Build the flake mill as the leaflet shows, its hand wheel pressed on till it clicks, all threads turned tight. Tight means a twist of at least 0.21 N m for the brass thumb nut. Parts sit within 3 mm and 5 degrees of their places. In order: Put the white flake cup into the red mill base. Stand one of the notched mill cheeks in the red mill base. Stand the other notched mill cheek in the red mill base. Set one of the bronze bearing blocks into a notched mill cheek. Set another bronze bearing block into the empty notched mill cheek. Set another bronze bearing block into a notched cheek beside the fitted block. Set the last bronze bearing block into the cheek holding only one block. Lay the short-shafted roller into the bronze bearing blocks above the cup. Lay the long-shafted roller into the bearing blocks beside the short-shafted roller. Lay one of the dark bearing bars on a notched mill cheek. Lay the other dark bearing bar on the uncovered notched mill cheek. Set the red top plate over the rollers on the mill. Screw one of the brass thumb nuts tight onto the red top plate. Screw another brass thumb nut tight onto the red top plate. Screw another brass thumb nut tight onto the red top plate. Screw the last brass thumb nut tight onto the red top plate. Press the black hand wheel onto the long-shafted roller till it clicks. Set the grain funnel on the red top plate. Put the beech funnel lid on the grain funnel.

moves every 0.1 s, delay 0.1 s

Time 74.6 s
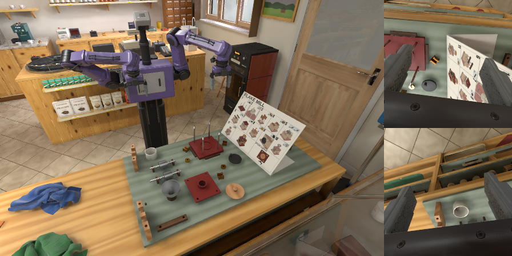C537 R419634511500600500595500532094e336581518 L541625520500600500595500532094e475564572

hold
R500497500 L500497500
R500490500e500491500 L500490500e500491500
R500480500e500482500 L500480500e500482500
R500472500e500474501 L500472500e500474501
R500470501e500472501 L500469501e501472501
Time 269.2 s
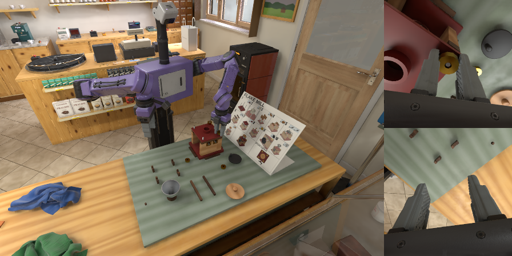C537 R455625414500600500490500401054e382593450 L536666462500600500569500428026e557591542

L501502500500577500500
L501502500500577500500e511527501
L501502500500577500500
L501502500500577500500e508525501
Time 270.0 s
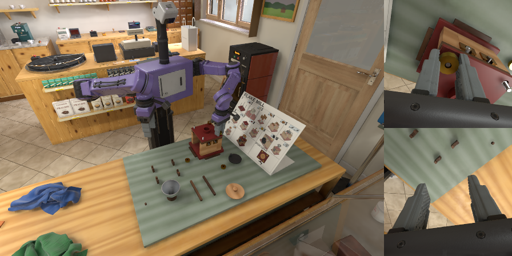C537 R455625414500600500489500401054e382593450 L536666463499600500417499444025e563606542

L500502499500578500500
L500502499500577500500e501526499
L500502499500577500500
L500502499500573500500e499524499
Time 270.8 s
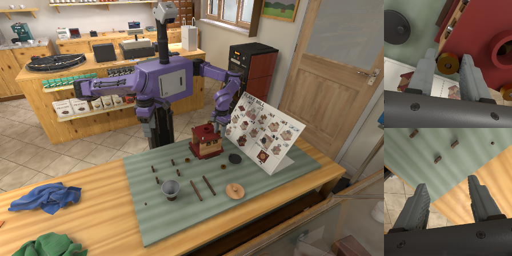C537 R455625414500600500490500401054e382593450 L536666462500600500432500573035e563619542

L500499500500436500500e501483501
L501499501500428500500
L500499501500426500500
L501500500500426500500e499479501
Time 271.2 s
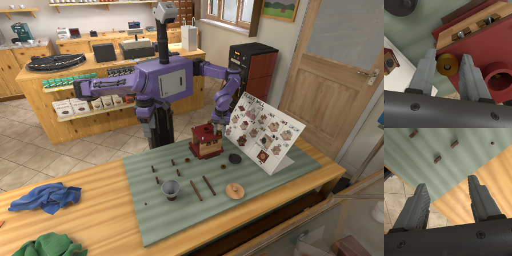C537 R455625414500600500489500401054e382592450 L536667462500600500401499515034e563615542

L500500500500426499500
L500500500500426500500e497480500
L500499500500425500500
L500499500500425500500e495480499
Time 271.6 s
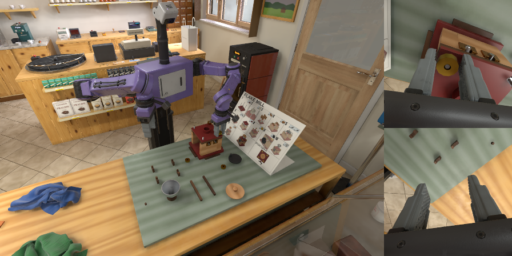C537 R455625414500600500489500401054e382593450 L536667462500600500423500436034e563607542

L500499500500425500500
L500499500500425500500e494480500
L500499500500425500500
L500500501500426500500
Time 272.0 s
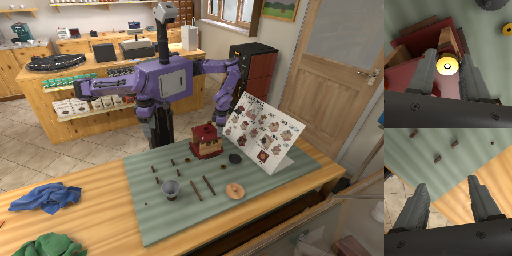C537 R455625414500600500489500401054e382593450 L536666462500600500498500400034e561600542

L500500501500426500500e490478499
L500499501500426500500
L500499500500425500500e487479498
L501499500500425500500
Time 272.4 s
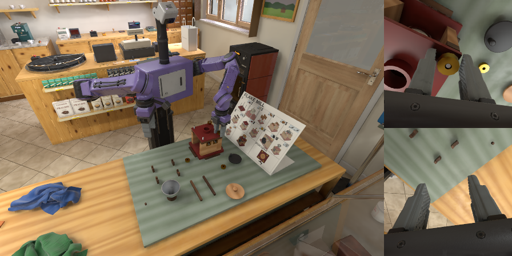C537 R455625414500600500489500401054e382593450 L536666462500600500573500431034e558593542

L501500500500425500500e484479497
L500499500500426500500
L500499500500426500500e481480496
L500499500500426500500
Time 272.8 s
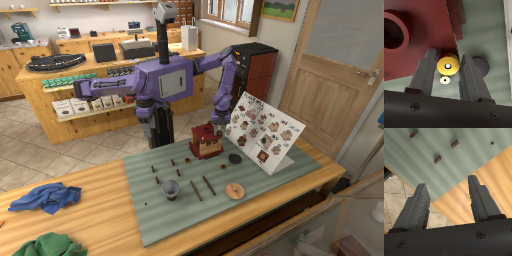C537 R455625414500600500489500401054e382593450 L536666462500600500600500509034e552585541

L500500500500425500500
L500499500500425500500e477482495
L500499500500425500500
L501499500500430500500
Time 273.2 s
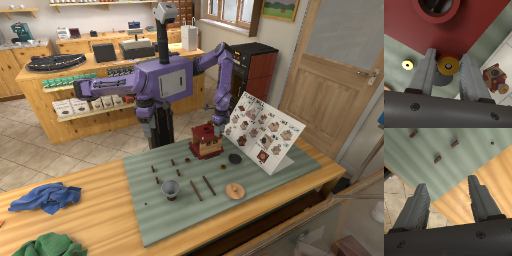C537 R455625414500600500489500401054e382593450 L536666462500600500559500581034e545579539

L501500500500449500500
hold
hold
hold
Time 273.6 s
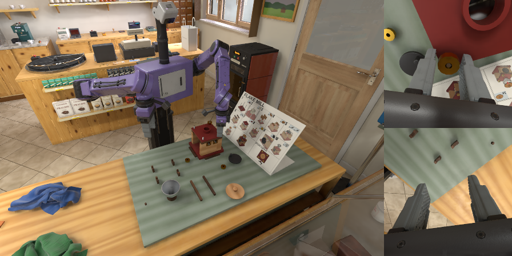C537 R455625414500600500489500401054e382593450 L536666462500600500508500600034e538575538

hold
L500500501500500500500
hold
L500500500500512500466e507504502
L500500500500535500500
L500500500500557500500
